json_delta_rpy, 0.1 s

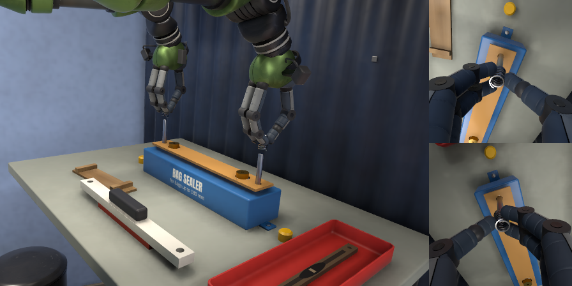R 570 -160 163, -5 1 -100, -97 22 5, 6, tips 0 -13 144, 12 9 146, -12 10 147. L 574 146 162, -5 -1 -100, 98 20 -5, 6, tips 0 11 145, 12 -13 146, -12 -10 147. Base. Camera 83 -554 313, 66 71 -26, 74 -67 7

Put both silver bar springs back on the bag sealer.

{"right": {"position": {"x": 0.4, "y": 1.0, "z": -1.7}, "grip": 0.00}, "left": {"position": {"x": 0.5, "y": -0.1, "z": -1.9}, "grip": 0.00}}
